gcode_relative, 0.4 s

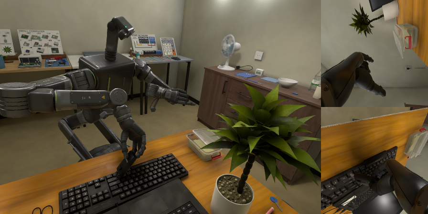R 520 -319 86, 50 -69 -52, 33 71 -62, 12, tips 16 32 124, 21 59 126, 4 60 125, -13 59 120, -27 56 110. L 555 102 165, 78 58 -24, -62 70 -35, 66, tips 15 8 124, 16 -102 125, 6 -43 74, -10 -40 66, -21 -39 60. Base. Camera 871 -685 535, -48 76 -43, 83 56 6

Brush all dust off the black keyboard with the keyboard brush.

T1 G91 G1 X41.8 Y83.6 Z0.6 A0.0 B0.0 C0.0 S0.0
T2 G91 G1 X0.3 Y0.2 Z-0.2
